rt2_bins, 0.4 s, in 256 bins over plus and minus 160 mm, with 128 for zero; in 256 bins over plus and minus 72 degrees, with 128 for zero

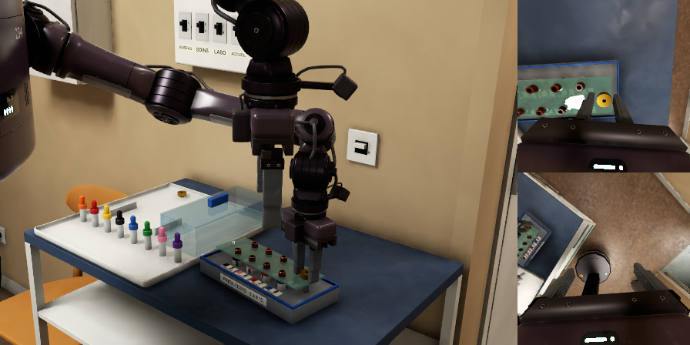R 505 -201 355, 0 0 -100, 0 -100 0, 110. L 609 138 75, 0 0 -100, 52 -85 0, 34. Base. Camera 452 -897 620, 6 95 -31, 100 -5 2

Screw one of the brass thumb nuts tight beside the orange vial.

0 128 128 128 128 128 128 0 128 128 128 128 127 129 255 128 128 128
